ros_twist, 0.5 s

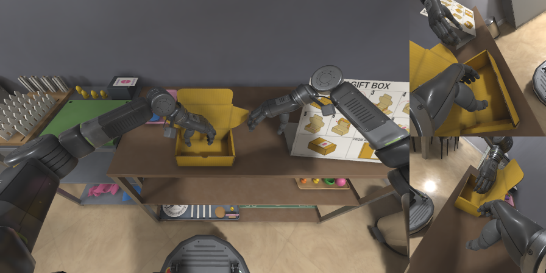R 478 -218 955, -6 7 -100, 12 99 6, 85, tips 15 -2 124, 21 99 125, 4 99 125, -12 99 122, -28 98 105. L 459 21 902, -1 0 -100, -17 99 1, 60, tips 15 -9 124, 22 -84 125, 4 -85 125, -13 -85 122, -27 -87 109. Base. Head 0 49. Camera 84 -3 1395, 63 1 -77, 1 -100 0

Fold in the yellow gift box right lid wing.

right_twist: {linear: {x: 0.193, y: 0.005, z: 0.037}, angular: {x: -0.07, y: 0.14, z: -0.23}}
right_gripper: {position: 0.084}
right_thumb: {thumb_x: 0.000, thumb_y: 0.000, thumb_z: 0.000}
right_index: {index_x: 0.000, index_y: -0.004, index_z: 0.000}
right_middle: {middle_x: 0.000, middle_y: -0.002, middle_z: 0.000}
right_ring: {ring_x: 0.000, ring_y: -0.003, ring_z: 0.000}
right_little: {little_x: 0.000, little_y: -0.003, little_z: 0.002}
left_twist: {linear: {x: 0.000, y: 0.000, z: -0.131}, angular: {x: 0.00, y: -0.01, z: 0.00}}
left_gripper: {position: 0.061}
left_thumb: {thumb_x: 0.000, thumb_y: 0.000, thumb_z: 0.000}
left_index: {index_x: 0.000, index_y: 0.000, index_z: 0.000}
left_middle: {middle_x: 0.000, middle_y: 0.000, middle_z: 0.000}
left_ring: {ring_x: 0.000, ring_y: 0.000, ring_z: 0.000}
left_little: {little_x: 0.000, little_y: 0.000, little_z: 0.000}
cmd_vel: {linear: {x: 0.000, y: 0.000}, angular: {z: 0.000}}
head: {pan: 0.00, tilt: 0.00}
